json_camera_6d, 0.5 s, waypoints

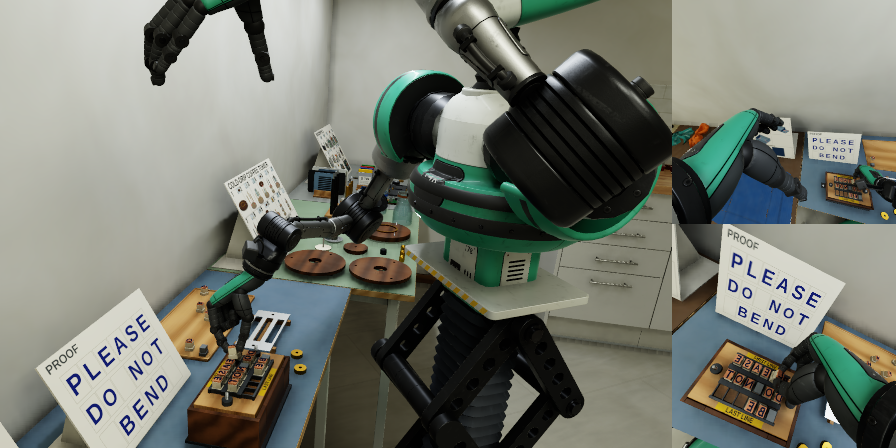R -187 218 905, 10 99 -1, -97 10 20, 3, tips 16 33 124, 16 58 125, 7 45 63, -10 43 56, -22 42 51. L -135 -172 556, -17 78 60, 94 -5 34, 96, tips 15 12 123, 21 -106 124, 4 -106 125, -13 -107 122, -28 -104 102. Base. Camera 611, 6 -95 -31
{"right": {"position": [-0.187, 0.218, 0.905], "rotation": [-0.202, 0.014, -0.979, -0.974, 0.102, 0.203], "gripper": 0.003, "thumb": [0.016, 0.033, 0.124], "index": [0.016, 0.058, 0.125], "middle": [0.007, 0.045, 0.063], "ring": [-0.010, 0.043, 0.056], "little": [-0.022, 0.042, 0.051]}, "left": {"position": [-0.135, -0.172, 0.556], "rotation": [-0.294, -0.621, 0.726, 0.940, -0.052, 0.337], "gripper": 0.096, "thumb": [0.015, 0.012, 0.123], "index": [0.021, -0.106, 0.124], "middle": [0.004, -0.106, 0.125], "ring": [-0.013, -0.107, 0.122], "little": [-0.028, -0.104, 0.102]}, "base": [0.000, 0.000, 0.000]}

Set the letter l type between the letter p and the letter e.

{"right": {"position": [-0.190, 0.226, 0.911], "rotation": [-0.205, 0.018, -0.979, -0.974, 0.094, 0.206], "gripper": 0.000, "thumb": [0.017, 0.044, 0.120], "index": [0.017, 0.049, 0.122], "middle": [0.007, 0.045, 0.063], "ring": [-0.010, 0.043, 0.056], "little": [-0.021, 0.041, 0.052]}, "left": {"position": [-0.135, -0.172, 0.556], "rotation": [-0.294, -0.621, 0.726, 0.940, -0.052, 0.337], "gripper": 0.096, "thumb": [0.015, 0.012, 0.123], "index": [0.021, -0.106, 0.124], "middle": [0.004, -0.106, 0.125], "ring": [-0.013, -0.107, 0.122], "little": [-0.028, -0.104, 0.102]}, "base": [0.000, 0.000, 0.000]}
